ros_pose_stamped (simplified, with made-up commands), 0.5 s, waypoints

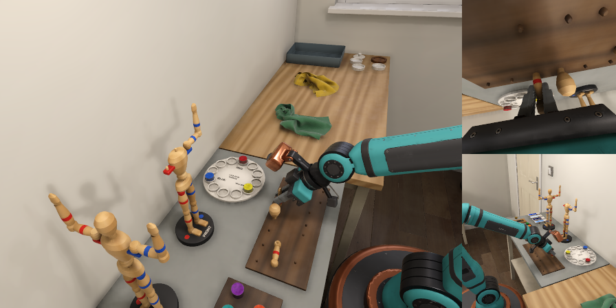R 504 18 44, 62 9 -78, -14 99 0, 15. Camera 324 562 679, 41 -66 -63, -88 -48 -7
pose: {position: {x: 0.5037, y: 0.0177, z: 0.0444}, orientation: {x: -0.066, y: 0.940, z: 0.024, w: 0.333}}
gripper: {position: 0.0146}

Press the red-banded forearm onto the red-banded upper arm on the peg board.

pose: {position: {x: 0.4777, y: 0.0254, z: 0.0913}, orientation: {x: -0.066, y: 0.940, z: 0.024, w: 0.334}}
gripper: {position: 0.0000}
